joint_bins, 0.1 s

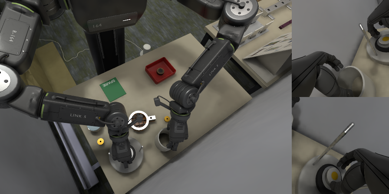R joints 85 31 -108 97 43 -66 92, 578 -109 64, 0 0 -100, 99 -16 0, 38, tips 13 17 104, 20 66 105, 5 69 105, -8 34 54, -18 33 49. L joints 98 29 -116 95 60 -44 64, 588 61 117, 0 -1 -100, -94 35 0, 52, tips 12 -7 104, 20 -71 106, 6 -72 105, -8 -34 55, -17 -33 50. Torso joints 716. Base. Camera 640 -125 722, -35 24 -90, 38 92 10

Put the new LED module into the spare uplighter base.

128 128 128 128 128 128 128 142 128 128 128 128 128 128 128 128 128 128 128 128 128 128 128 128 128 128 128 128 128 128 164 128 128 128 128 128 128 128 128 128 128 128 128 128 128 128 128 128 128 128
